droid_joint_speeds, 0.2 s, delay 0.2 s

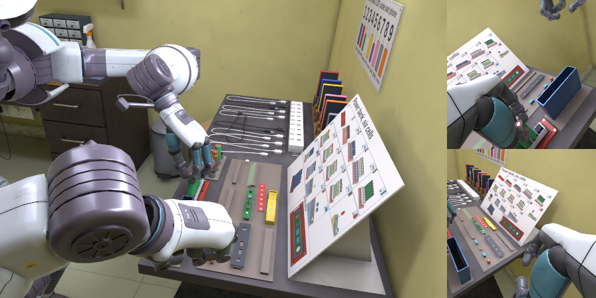R joints 115 67 -61 95 105 -73 1, 755 -355 169, -17 25 -95, 85 52 -1, 11, tips 24 36 133, 26 80 135, 9 54 92. L joints 120 36 -76 125 55 -85 66, 663 -37 101, 5 -3 -100, -93 35 -6, 8, tips 21 -45 153, 30 -74 154, 5 -72 154. Torso joints 274. Base. Camera 855 -712 578, -14 86 -50, 98 18 4

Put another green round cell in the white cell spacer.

[0.00, 0.00, 0.00, 0.00, 0.00, 0.00, 0.00, 0.91, 0.000, 0.000, 0.000, 0.000, 0.000, 0.000, 0.000, 0.000, 0.000, -0.01, 0.00, 0.00, 0.00, -0.01, 0.00, 0.00, 1.00, 0.000, 0.000, 0.000, 0.000, 0.000, 0.000, 0.000, 0.000, 0.000, 0.000, 0.000, 0.000, 0.00]
